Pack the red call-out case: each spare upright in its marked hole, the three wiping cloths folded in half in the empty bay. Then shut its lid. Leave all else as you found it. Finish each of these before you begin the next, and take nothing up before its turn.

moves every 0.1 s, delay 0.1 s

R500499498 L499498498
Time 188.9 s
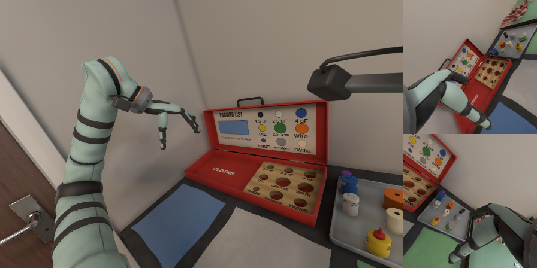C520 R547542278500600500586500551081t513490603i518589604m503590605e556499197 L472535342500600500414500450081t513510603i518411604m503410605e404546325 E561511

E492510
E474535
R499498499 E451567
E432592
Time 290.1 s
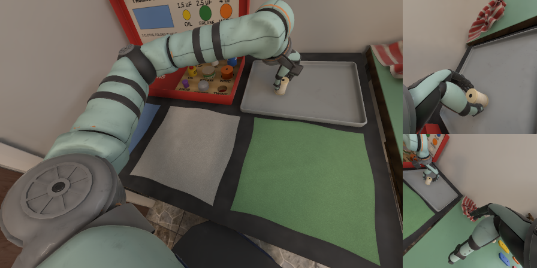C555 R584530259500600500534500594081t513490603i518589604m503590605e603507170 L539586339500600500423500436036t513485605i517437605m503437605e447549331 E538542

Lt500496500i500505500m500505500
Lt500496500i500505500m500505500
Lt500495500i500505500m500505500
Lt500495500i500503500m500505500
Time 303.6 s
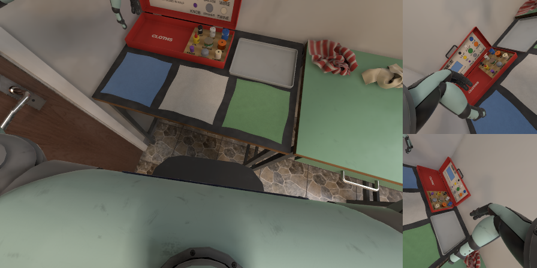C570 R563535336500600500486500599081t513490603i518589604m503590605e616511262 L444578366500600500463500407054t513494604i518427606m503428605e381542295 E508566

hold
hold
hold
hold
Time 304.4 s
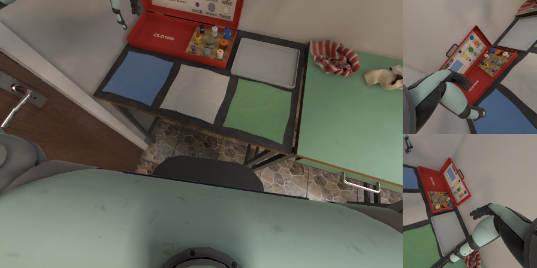C570 R563535336500600500486499599081t513490603i518589604m503590605e616512261 L444579366500600500463500407054t513494604i518427606m503428605e380542295 E508566

R501521501e503528507 L501521500e499524504
R500517498e503524505 L500517498e498520503
R500509495501500500500e502518504 L499509497e499514502
L500500496
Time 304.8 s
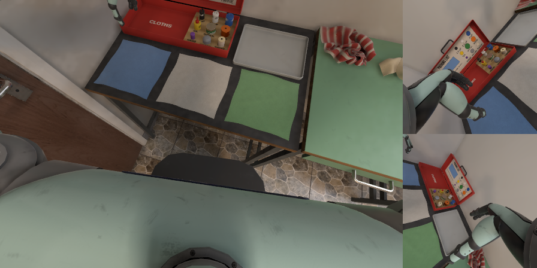C572 R562535331500600499486500599081t513490603i518589604m503590605e617513258 L443578361500600500463500407054t513494604i518427606m503428605e379541290 E508566

R500497497
L500498498
hold
L500500500
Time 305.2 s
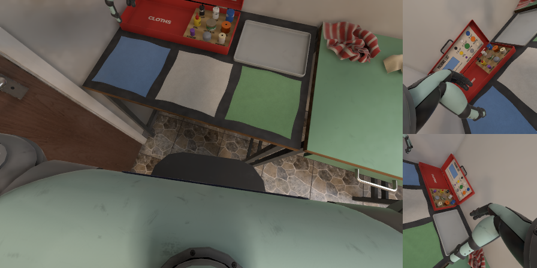C572 R562533330500600500486500599081t513490603i518589604m503590605e617513259 L443577360500600500463500407054t513494604i518427606m503428605e378541290 E508566

hold
R498500499500500501500
R495502499499501504500
R490504500498502507500
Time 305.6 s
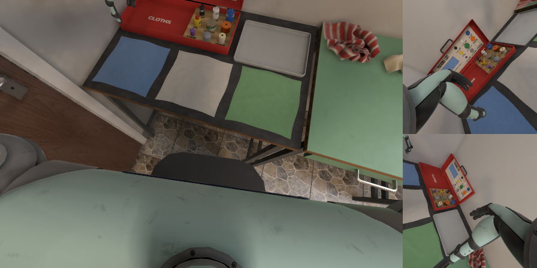C572 R562534330499600500486500599081t513490603i518589604m503590605e617514259 L443577360500600500463500407054t513494604i518427606m503428605e378541290 E508566

R485508501496503511500
R481510503494505515500e498508509
R476512503493507518500e498508509
R471513502491508522500e497511512
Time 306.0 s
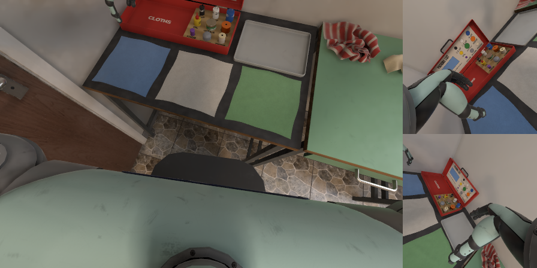C572 R555537331483598494491504599081t513490603i518589604m503590605e617516262 L443577360500600500463500407054t513494604i518427606m503428605e378541290 E508566

R467513502488509526500e497515514
R464514501484512529500e497519515
R462513501480514532500e496521516
R462511502476516535500e496523515
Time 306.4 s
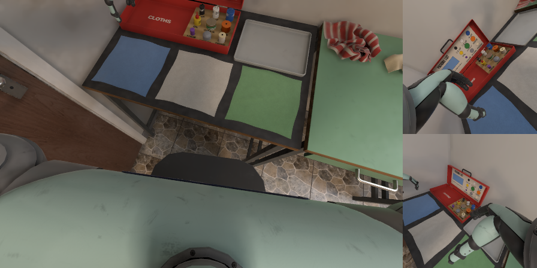C572 R539543332446582483501521598081t513490603i518589604m503590605e615521267 L443576360500600500463500407054t513494604i518427606m503428605e378540290 E508566

R462508503471519537500e495528516
R464506504465521539500e495532515
R467504507460522541500e494536514
R472503511455523542500e493538512
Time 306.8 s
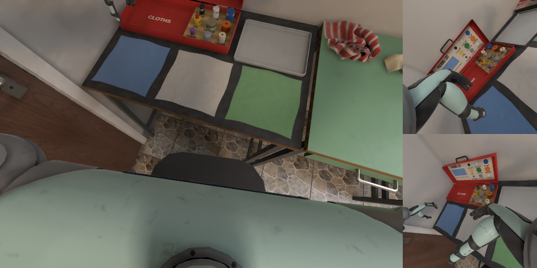C572 R521545334407530479503563577081t513490603i518589604m503590605e613533274 L443576360500600500463500407054t513494604i518427606m503428605e378540290 E508566

R479505516449523543500e493540509
R485508520443523545500
R491513523439523545500
R497519525437521546500
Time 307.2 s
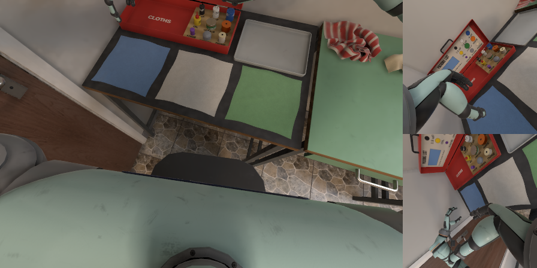C572 R510546343409462519465592516081t513490603i518589604m503590605e610550278 L443576360500600500463500407054t513494604i518427606m503428605e378540290 E508566

R500525526436520548500
R500530525435519549500
R497535521437518549500
R492537516440518549500e476536501
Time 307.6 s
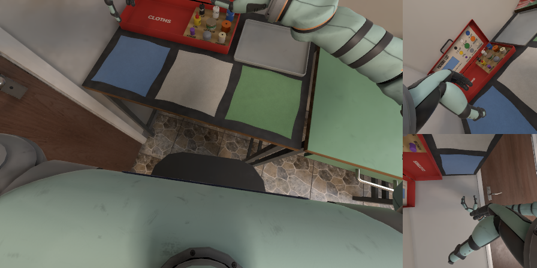C572 R511557357458465584411531468081t513490603i518589604m503590605e604568278 L443576360500600500463500407054t513494604i518427606m503428605e378540290 E508566

R486537509444519547500e473529504
R482534502450519544500e471524506
R482532496455520539500e470520507
R485531493460522533500e470516507
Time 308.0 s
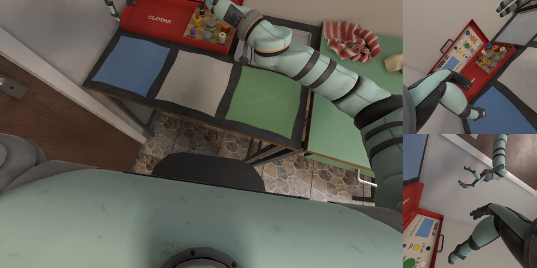C572 R506576363488528595416446505081t513490603i518589604m503590605e593582280 L443577360500600500463500407054t513494604i518427606m503428605e378540290 E508566

R490531491464524528500e471514505
R497531490467525525500e473514503
R503530490469526520500e475513501
R508529489472526515500e476512500
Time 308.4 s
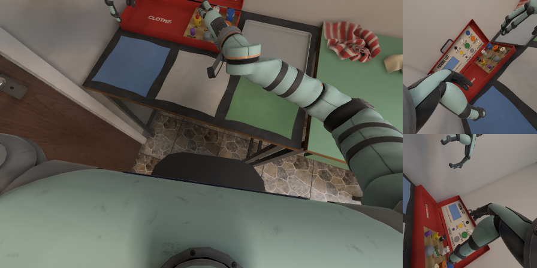C572 R502592359493572569459435564081t513490603i518589604m503590605e581589282 L443577360500600500463500407054t513494604i518427606m503428605e379540290 E508566

R511528487474525511500e478512498
R512525485476523508500e479511497
R511522483479520505500e481509497
R510519483481517502500e483508497
